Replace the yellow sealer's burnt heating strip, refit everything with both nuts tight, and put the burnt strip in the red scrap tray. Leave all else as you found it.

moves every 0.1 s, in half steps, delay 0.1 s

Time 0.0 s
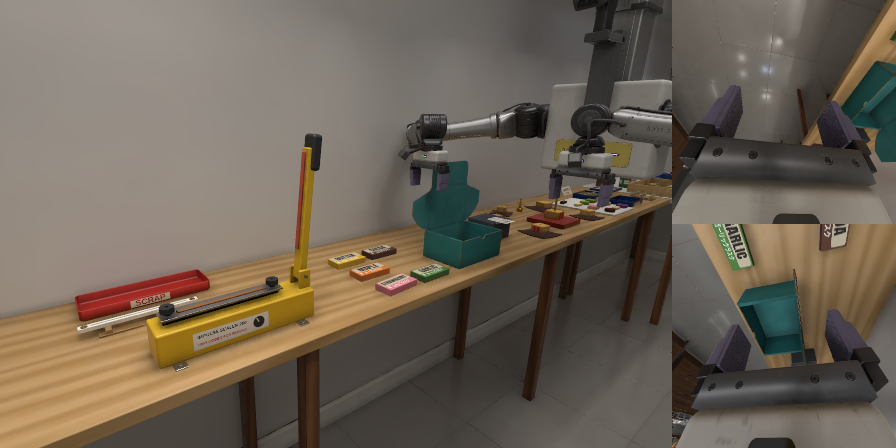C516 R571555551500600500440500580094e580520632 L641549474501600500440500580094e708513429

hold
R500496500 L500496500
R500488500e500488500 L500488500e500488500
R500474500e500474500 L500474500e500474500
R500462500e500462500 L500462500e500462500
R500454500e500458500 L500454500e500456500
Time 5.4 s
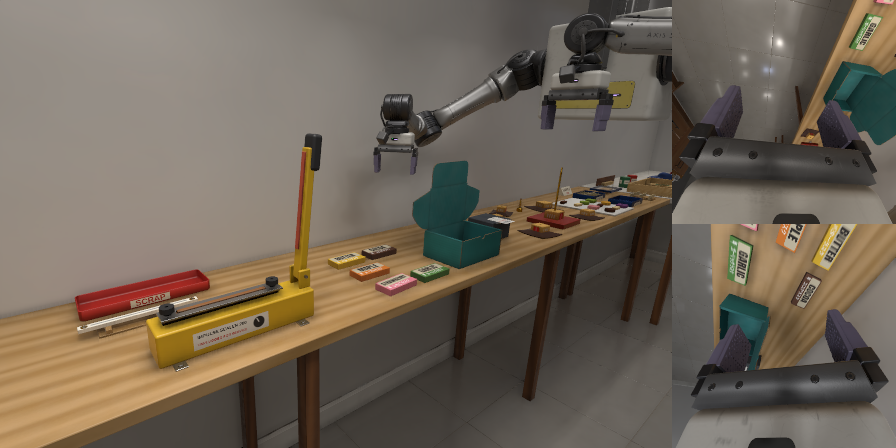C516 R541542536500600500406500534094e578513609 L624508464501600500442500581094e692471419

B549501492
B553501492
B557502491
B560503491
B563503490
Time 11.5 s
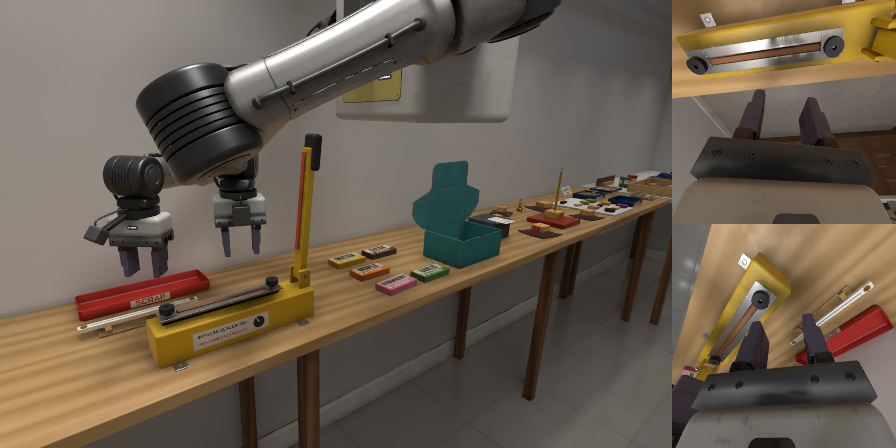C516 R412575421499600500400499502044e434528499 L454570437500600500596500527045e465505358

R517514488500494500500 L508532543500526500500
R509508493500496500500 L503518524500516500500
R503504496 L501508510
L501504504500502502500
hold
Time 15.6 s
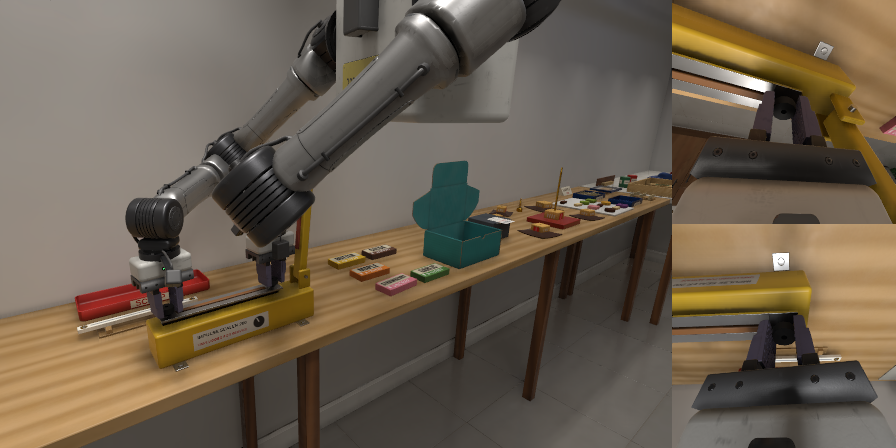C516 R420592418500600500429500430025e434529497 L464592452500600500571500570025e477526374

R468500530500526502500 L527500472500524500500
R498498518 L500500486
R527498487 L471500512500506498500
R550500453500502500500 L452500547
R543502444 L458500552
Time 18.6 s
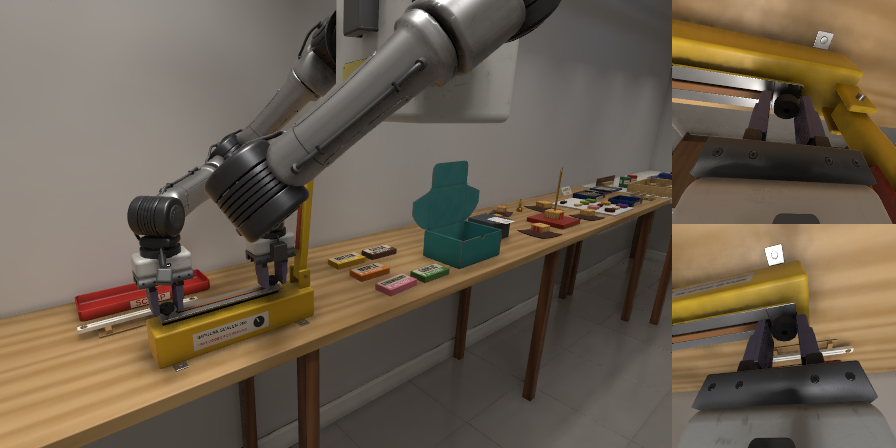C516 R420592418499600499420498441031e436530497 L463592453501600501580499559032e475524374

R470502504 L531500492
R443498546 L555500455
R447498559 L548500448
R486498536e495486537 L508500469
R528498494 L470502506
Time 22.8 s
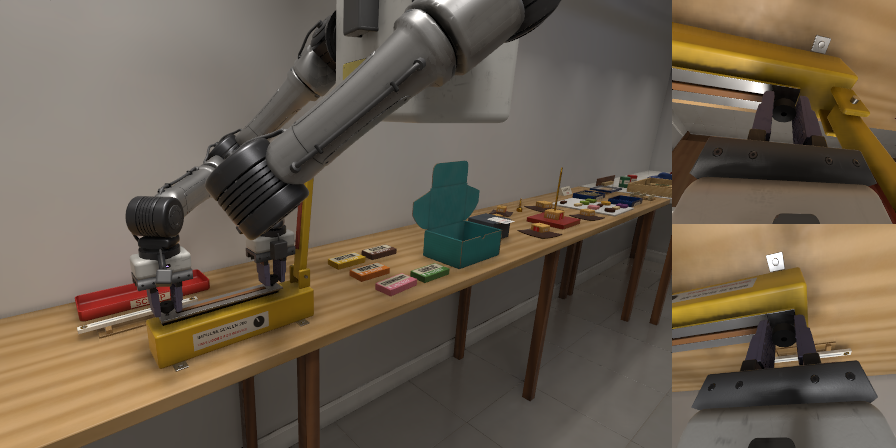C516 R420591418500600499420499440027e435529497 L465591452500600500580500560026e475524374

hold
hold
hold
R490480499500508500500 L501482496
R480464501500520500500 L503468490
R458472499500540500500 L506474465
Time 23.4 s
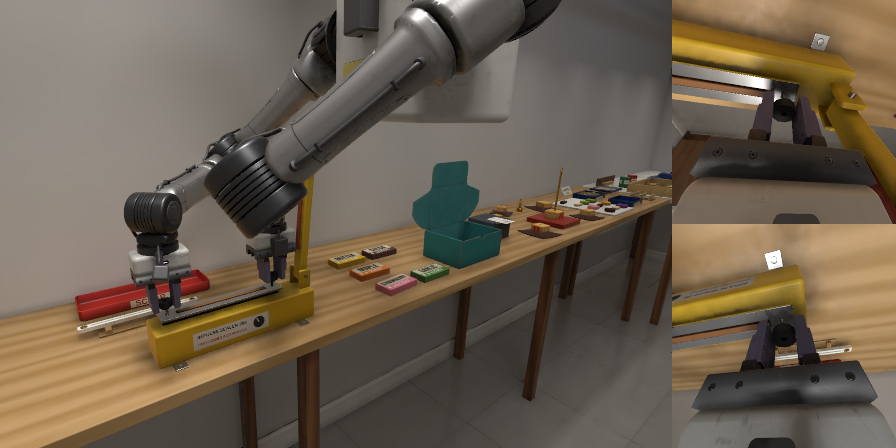C516 R418588418500600499418499443027e434529497 L465588452500600500580500560026e474523373

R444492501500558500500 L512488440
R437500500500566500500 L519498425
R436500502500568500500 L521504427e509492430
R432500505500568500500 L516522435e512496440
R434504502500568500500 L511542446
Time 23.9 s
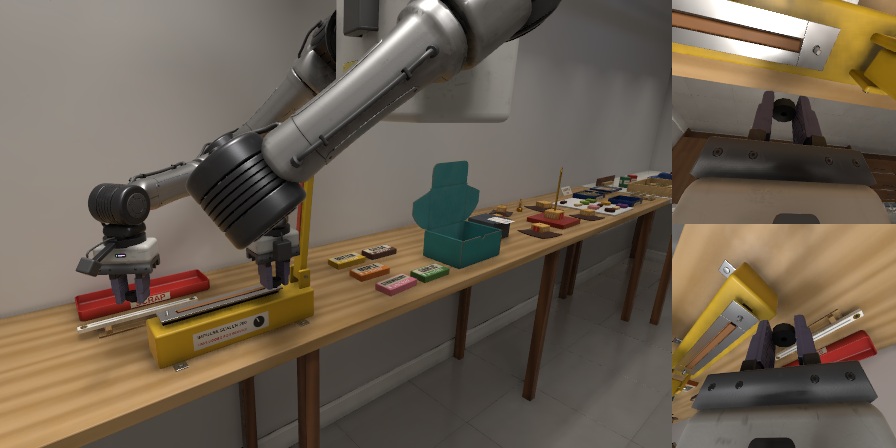C516 R403586419500600500400500496027e434529494 L469586435500600500580500560026e475521357

R440524502500564500500 L510562466
R448548501500556500500 L506572487
R466576502500534502500 L502576500
R488592502500512502500 L500570502
R500592500 L500560500
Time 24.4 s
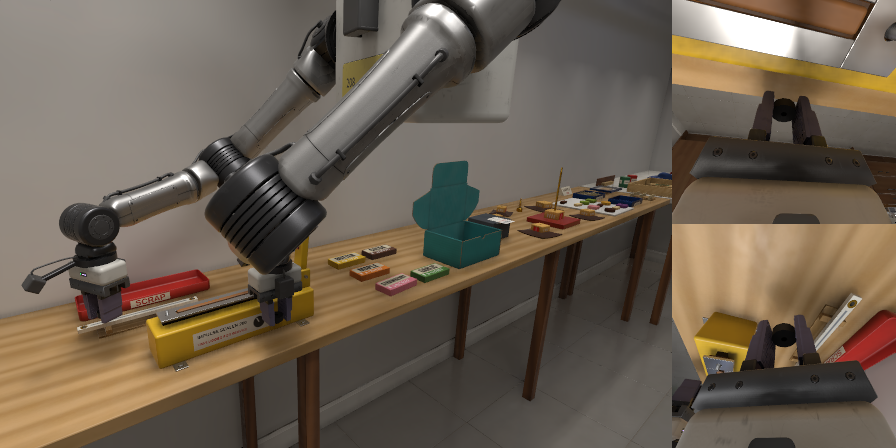C516 R390596419500600500409500541027e435531485 L470602429500600500580500560026e481527354

R502578500 L502546500
R500556498 L498532500e505508511
R500538500 L498524500e501504510
R500518500
R500506500 L500504500
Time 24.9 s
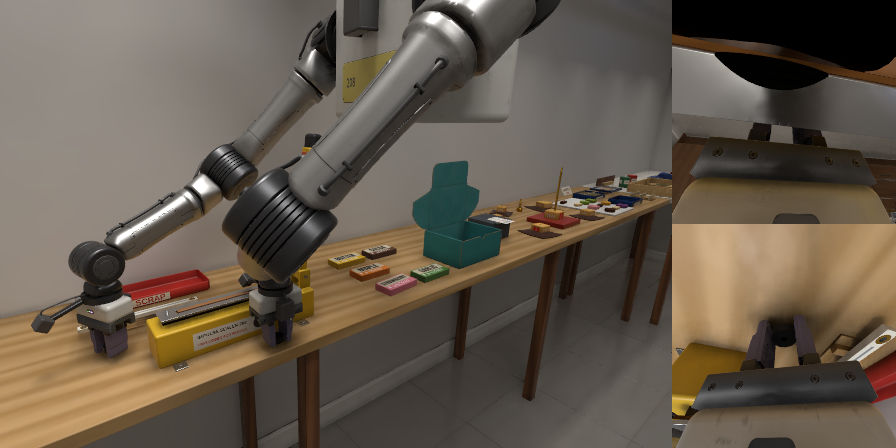C516 R390615419500600500409500541027e439534475 L470614429500600500580500560026e484531357

L500502500
hold
L500500500
hold
hold
hold
R500500500500500500521 L500500500500500500510
L500500500500500500509
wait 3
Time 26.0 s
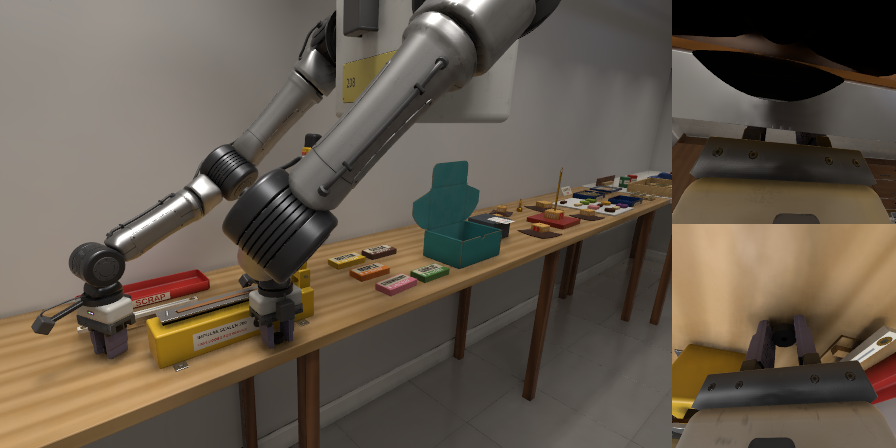C516 R390615419500600500409500541027e439534475 L470614429500600500580500560035e484531358

hold
R500500500
hold
L500498500
R500490500 L500478500
R500476500 L500452500500502500500
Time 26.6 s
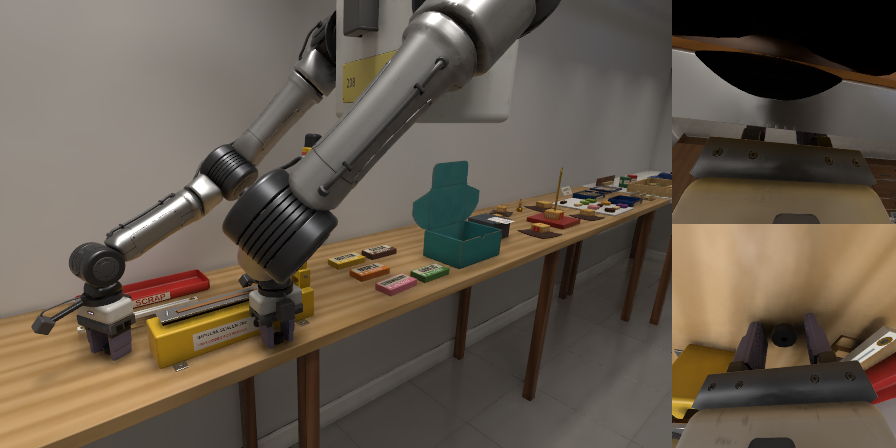C516 R390615419500600500409500541048e439534475 L470614429500600500580500560034e484531358

R500462500500502500500 L500428500500514500500
R500452500 L500410500500526500500
R500444502500504500500 L494404501500540500500e454438484
R498442502500508500500 L486410502500550500500e449430492
R500446514500514500500 L474430505498558500500
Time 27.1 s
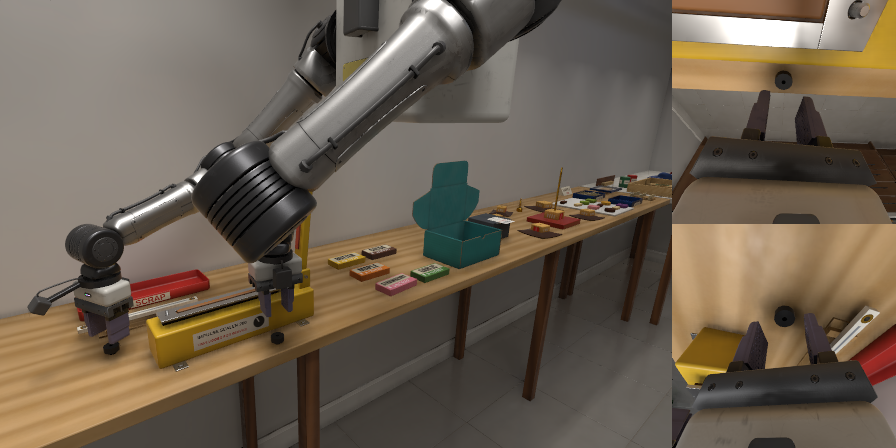C516 R390604419499600500410500543048e437533481 L470595429500600501589500545034e477521352

R502454528500520498500 L465456509498564500500
R506470544500524498500 L455478512500568498500
R505488554500524500500 L449492513500568498500
R506500560500526500500 L447498511500568500500
R506506562500526500500 L447500511500568502500
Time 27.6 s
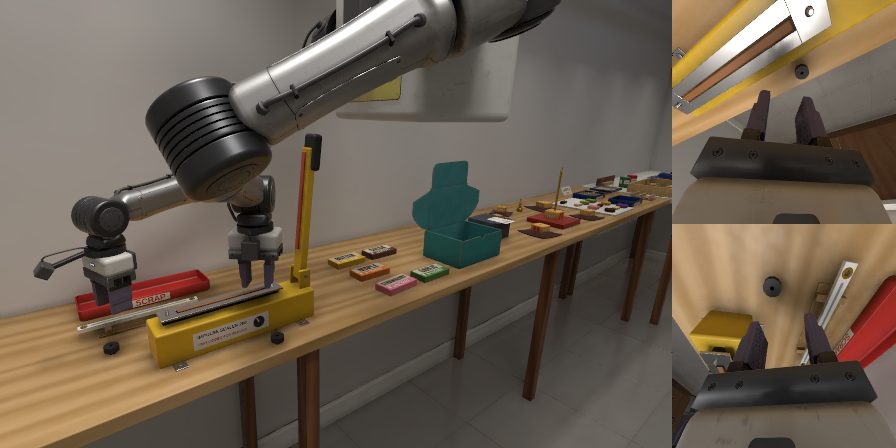C516 R390594427500600500419500558048e437532493 L460584432500600500599500487034e466507356

R504506560500524500500 L447502511500568500500
R503506556500524500500 L447502511500568500500
R504506548500520500500 L451510510500564500500
R505506538500516498500 L457522510500558502500
R504504528500512498500 L473532508500538502500e508528519
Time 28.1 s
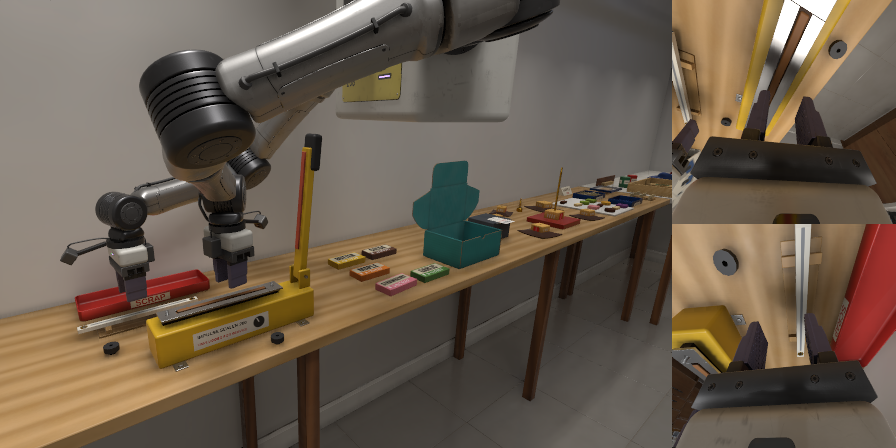C516 R392595443499600500434500575048e442533506 L446585434501600500573500432034e462500364

R501502524500510500500 L490536501e515538510
R502502514 L500526498500502500500e511526505
L500510500
hold
hold
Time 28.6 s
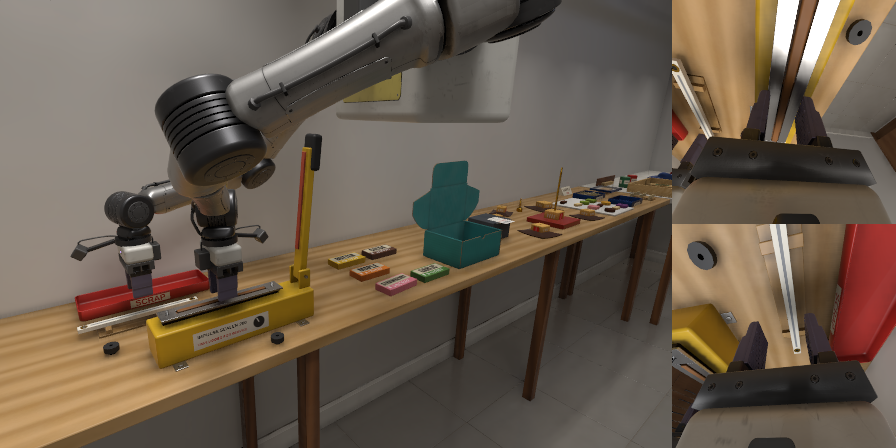C516 R392596448500600499439500580048e443533510 L442591435500600500560500420034e464506367

L502510500500500500488
L500518500
L500516500
L500508500
hold
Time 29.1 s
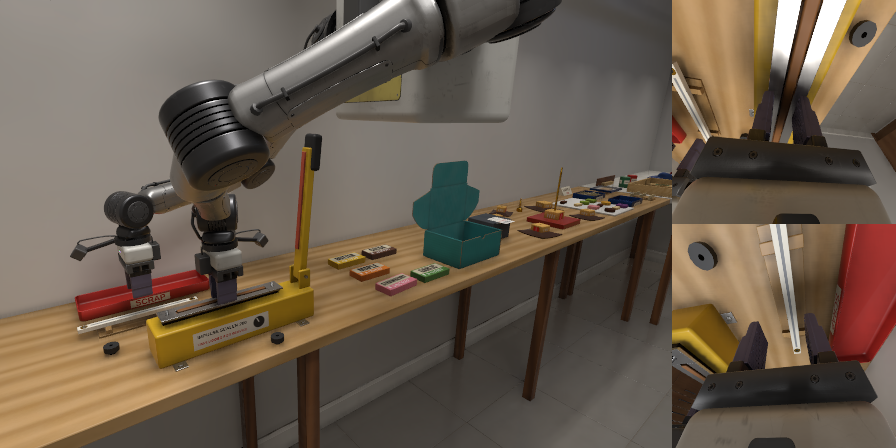C516 R392596448500600500439500579048e443533510 L442594435500600500560500420023e464507367

hold
hold
hold
L500504500500500500478
hold
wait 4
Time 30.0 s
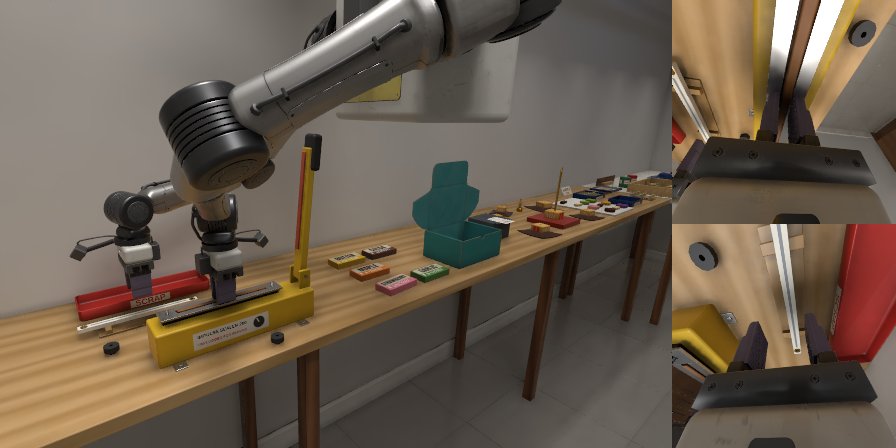C516 R392596448500600499439500579048e443533510 L442594435500600500560500420015e464508368

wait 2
L500498500
L500486500
L500472500
L498462498
R512494496 L493466479
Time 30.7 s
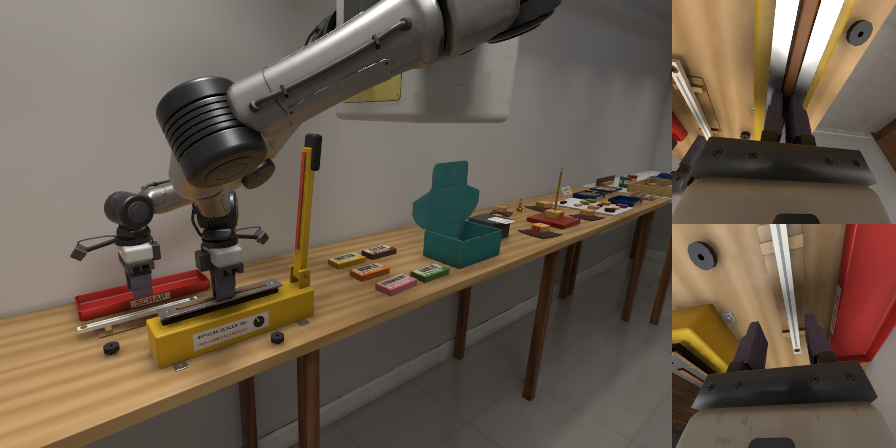C516 R392596448500600499439500579048e443533510 L442591435500600500560500420009e464506366

R535484491 L485476447
R560476482 L478488422
R578468478 L475496412
R586464477 L474500411e508480438
R588464477 L474500411
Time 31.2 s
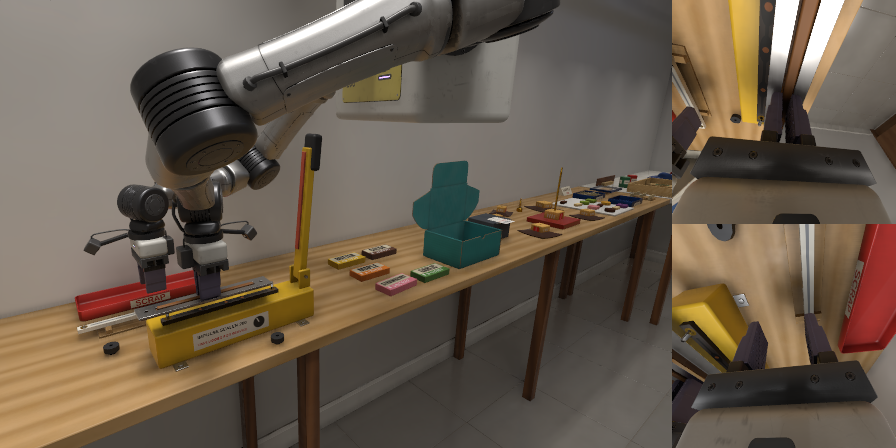C516 R403591445499600499439500579048e447535514 L438586421500600500560500420009e464501353

R589466474e519510510 L477514418
R591472474e519512504 L481538432
R594482476 L488562457
R593492474500502498500 L495580480
R582498477 L499586496
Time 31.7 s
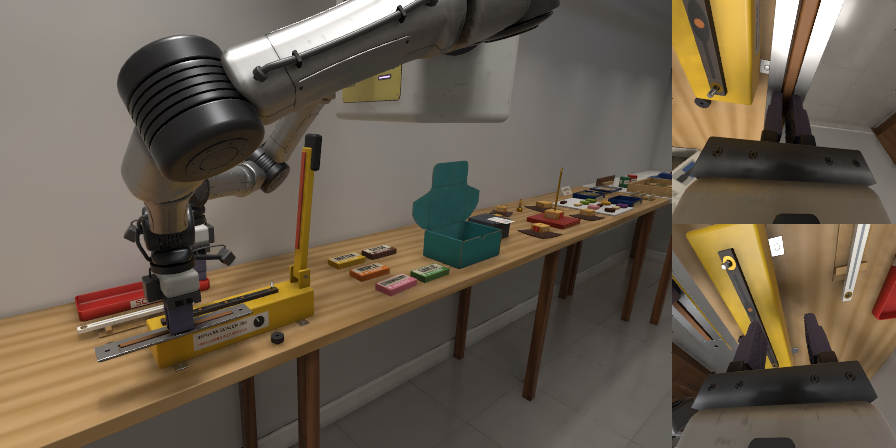C516 R428582438499600499439500579048e453538516 L432593401501600501560500420009e468502343

R562500482 L500580502
R537500489 L498564502
R519500493 L498544502
R510500497 L500524500
L500508500
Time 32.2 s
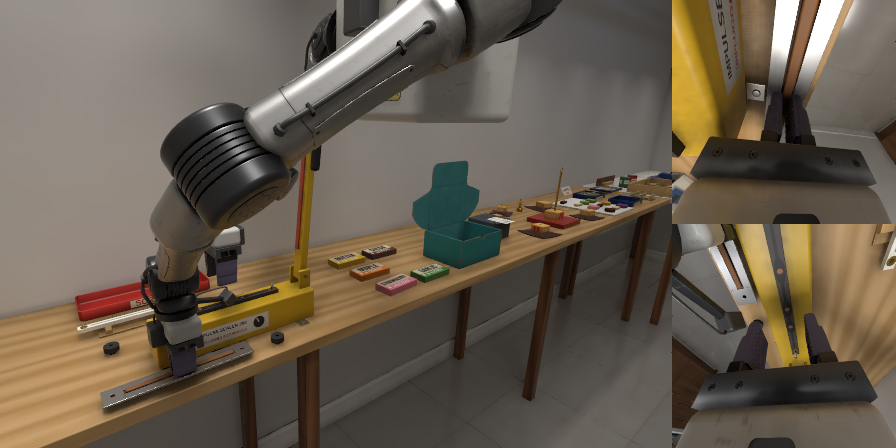C516 R442582434500600499440500580048e458542514 L433611401501600500560500420009e472515351

hold
R500500500
hold
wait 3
R496524502500500500484
R495548507
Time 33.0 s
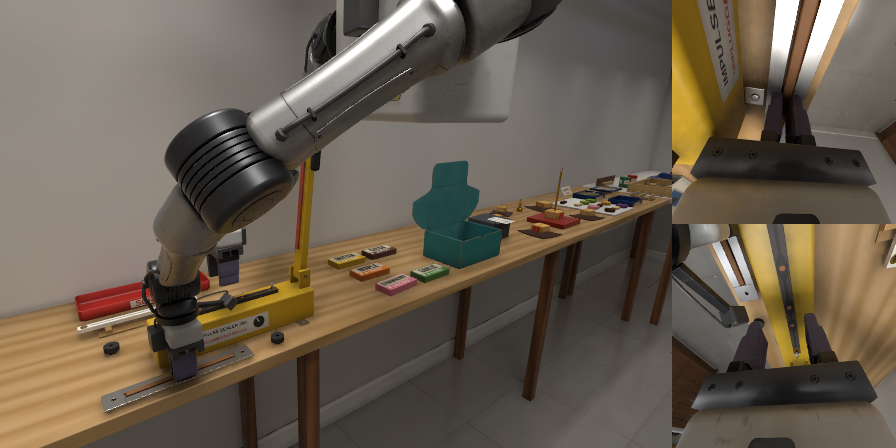C516 R443582434500600499440501580048e459542514 L433613401500600500560500420009e472515352

R495558509
R497556504
R498548502
R500534500
R498516500
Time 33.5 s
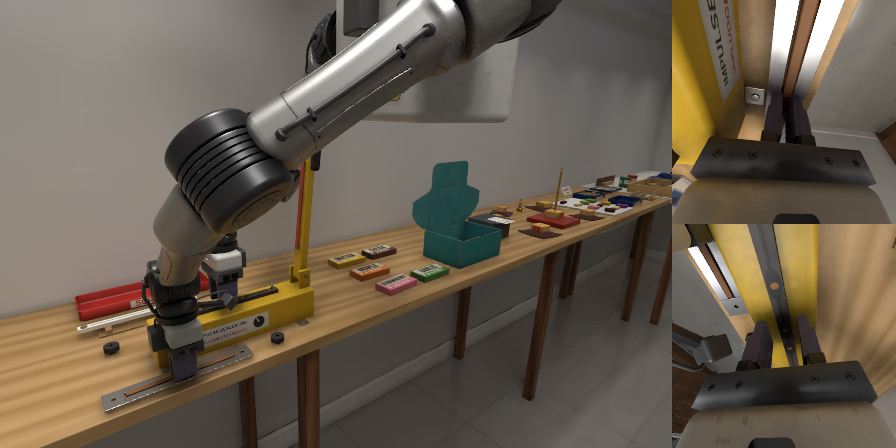C516 R442596435500600499440501580032e462544514 L433613401500600500560500420009e472515352

R498504500
hold
hold
R502500500502500500468
hold
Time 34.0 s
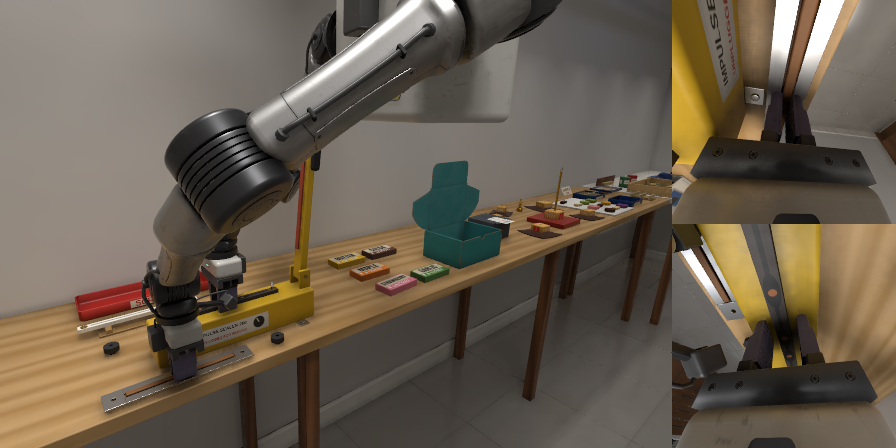C516 R442598435500600500440500580032e462544514 L433613401500600500560500420009e472515352

hold
hold
hold
hold
R500498500
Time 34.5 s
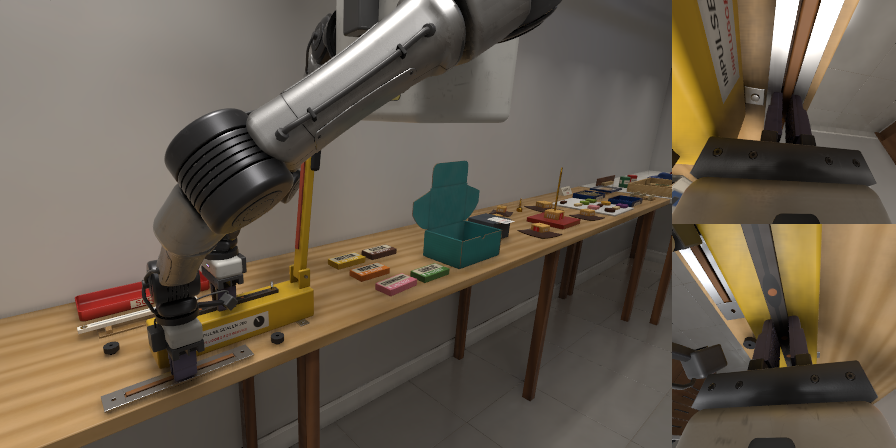C516 R442598435500600500440500580015e462544514 L433613401500600500560500420009e472515352

R500484500
R498466500
R492452503
R483452508
R453470524
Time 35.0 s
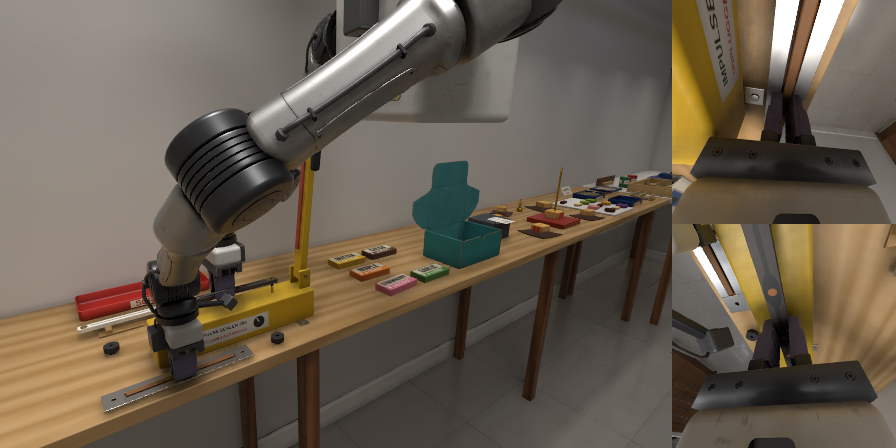C516 R441590436500600500440500580015e461543515 L433613401500600500560500420009e472515352

R420492540
R406508552
R411514558
R415520561
R415522563
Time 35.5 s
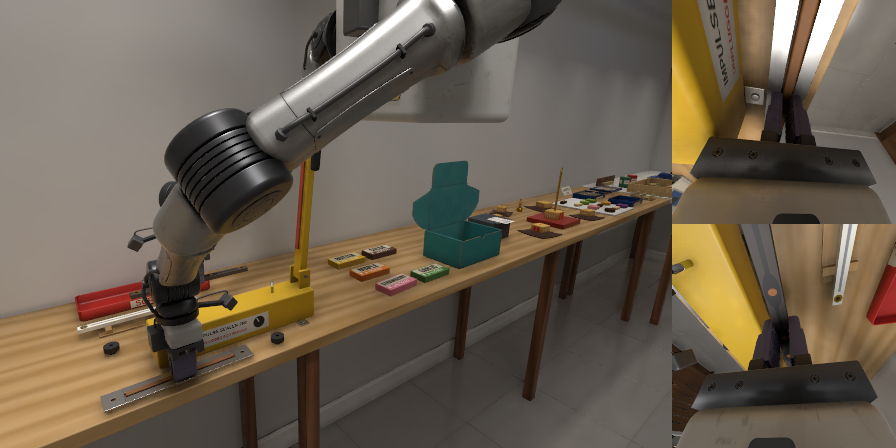C516 R421590448501600500440500580015e454537521 L433613401500600500560500420009e472515352

R415524563500500502500
R415524563
R418524565
R418522565
R418522565
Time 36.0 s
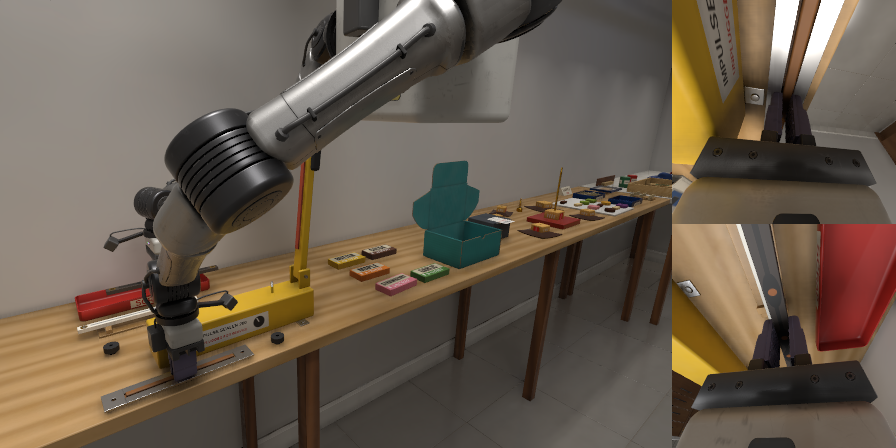C516 R400596463500600500440500580015e449531526 L433613401500600500560500420009e472515352

R421524560
R439530546
R461534529
R483524512
hold
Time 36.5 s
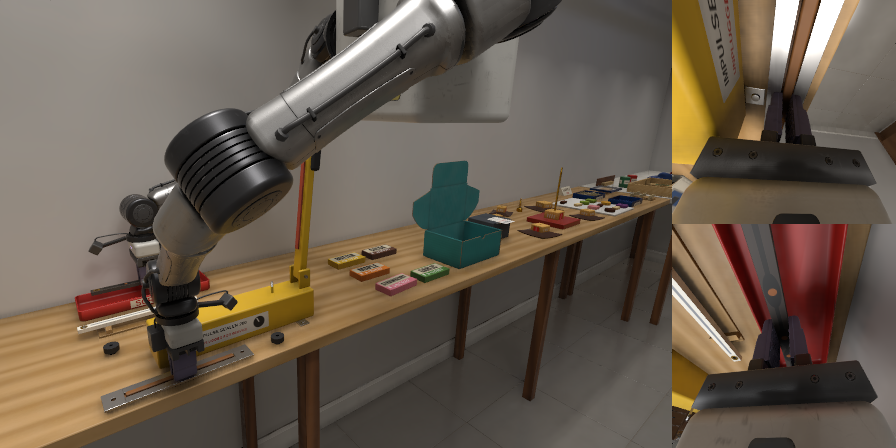C516 R382605478500600500440500580015e444529522 L433613401500600500560500420009e472515352

hold
hold
R500522500
R500544498
R500546498
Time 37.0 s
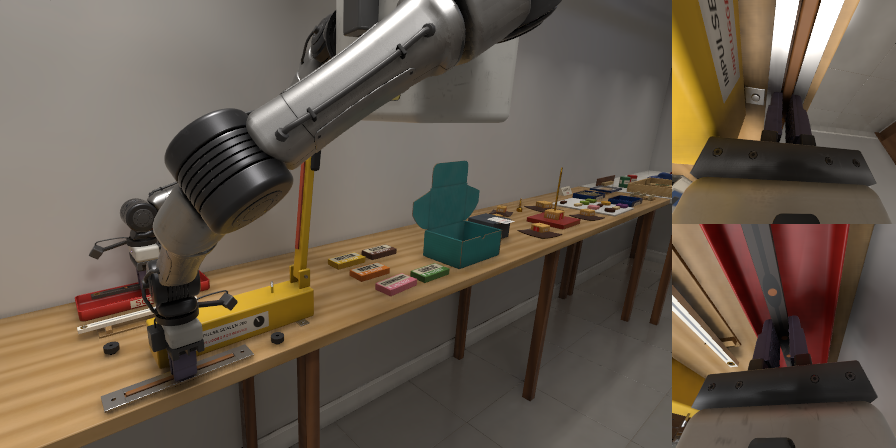C516 R382608478500600500440500580015e444530520 L432613401500600500560500420009e472515352

R500534498
R498518500
R500506500
hold
hold
R500500500498500500519
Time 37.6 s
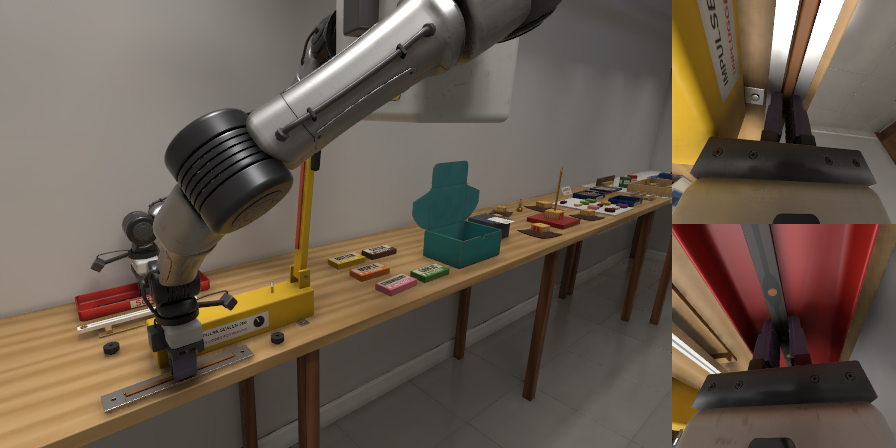C516 R382614478500600500440500580015e444532516 L433613401500600500560500420009e472515352

hold
hold
hold
hold
hold
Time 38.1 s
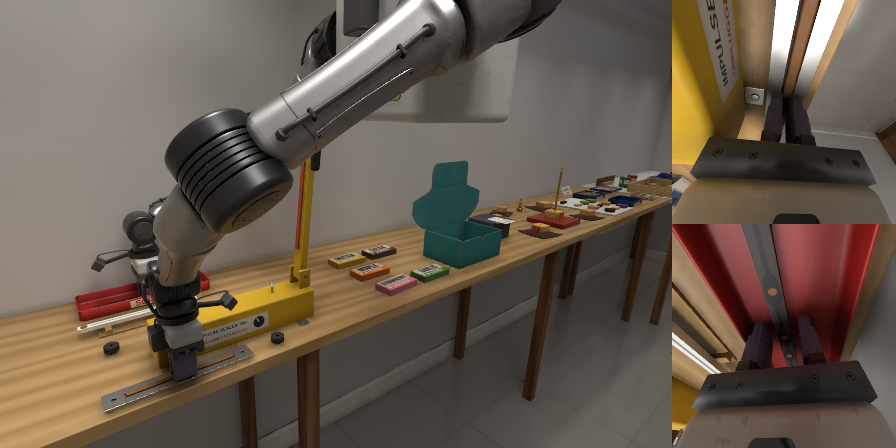C516 R382614478500600500440500580034e444532516 L433613401500600500560500420009e472515352

R500496500
R500476500
R502454498e494480529
R505444479
R512448454
R521464427
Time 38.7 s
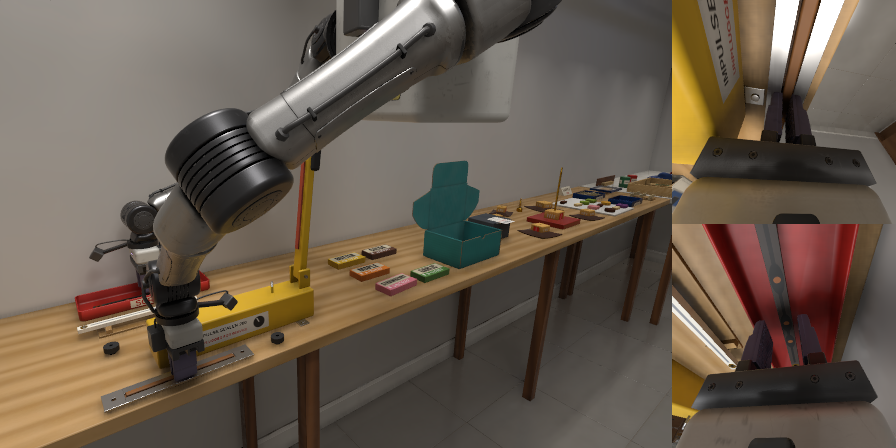C516 R382606476500600500440500580034e444529520 L432613401500600501560500420009e472515352

R526478416
R527484412
R526488418
R520504437
R513518460
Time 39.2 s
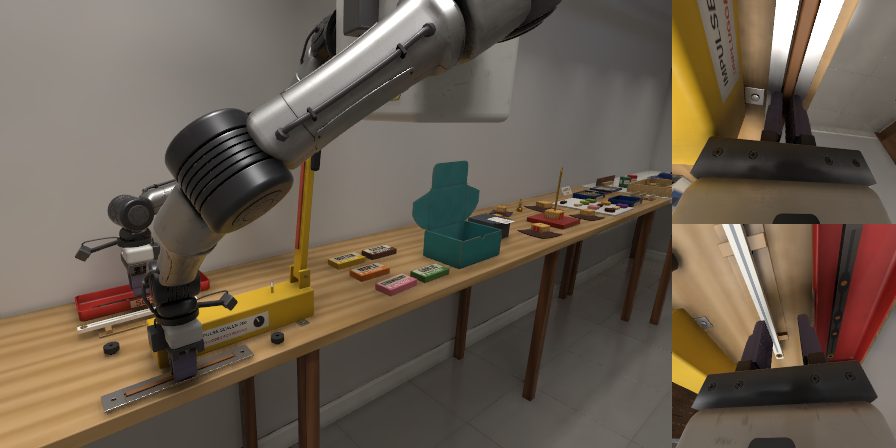C516 R388600457500600500440500580034e443532513 L433613401500600500560500420009e472515352

R506516483
hold
hold
hold
R500522500
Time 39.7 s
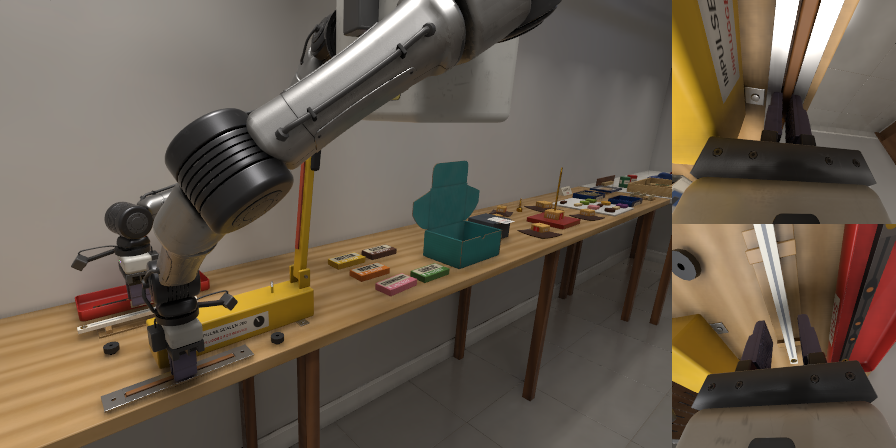C516 R390602450500600500440500580034e443534508 L432613401500600500560500420009e472515352

R500544500
R502546498
R500536500
R498520500
hold
